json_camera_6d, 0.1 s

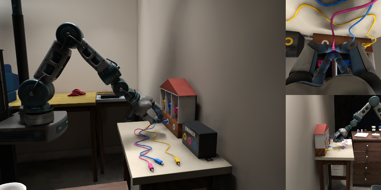R 81 113 1018, 70 57 42, 11 -67 73, 6, tips 0 -17 156, 19 0 156, 0 8 157, -9 0 157. Base. Camera 371, 0 -99 -17
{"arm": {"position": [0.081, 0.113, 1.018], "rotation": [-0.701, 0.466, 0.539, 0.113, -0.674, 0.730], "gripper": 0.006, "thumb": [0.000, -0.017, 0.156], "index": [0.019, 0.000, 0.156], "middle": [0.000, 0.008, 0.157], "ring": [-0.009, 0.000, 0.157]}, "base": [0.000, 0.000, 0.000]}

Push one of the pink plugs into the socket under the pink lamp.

{"arm": {"position": [0.097, 0.114, 1.008], "rotation": [-0.622, 0.456, 0.637, 0.230, -0.671, 0.705], "gripper": 0.000, "thumb": [0.000, 0.003, 0.145], "index": [-0.013, 0.001, 0.135], "middle": [0.000, -0.025, 0.131], "ring": [0.024, 0.000, 0.131]}, "base": [0.000, 0.000, 0.000]}
